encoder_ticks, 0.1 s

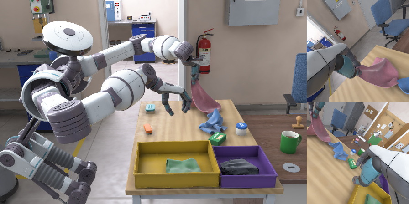R joints 145 64 -96 129 62 -64 59, 696 -184 195, 20 5 -98, 95 24 21, 42, tips 21 27 153, 30 89 155, 6 89 154. L joints 142 39 -96 96 65 -114 115, 824 247 198, 4 8 -100, -40 -91 -9, 0, tips 20 -47 154, 31 -64 155, 6 -64 155. Torso joints 276. Base. Camera 621 -1490 757, -3 93 -37, 100 2 -3
3697,2781,953,3518,2758,1325,2720,42,21,27,153,30,89,155,6,89,154,3658,2490,957,3145,2784,756,3355,0,20,-47,154,31,-64,155,6,-64,155,276,0,0,2048

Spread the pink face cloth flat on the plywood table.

3694,2781,952,3519,2754,1326,2722,42,21,27,153,30,89,154,6,89,154,3658,2490,951,3152,2793,756,3376,0,25,-79,140,28,-41,145,7,-54,149,279,0,0,2048
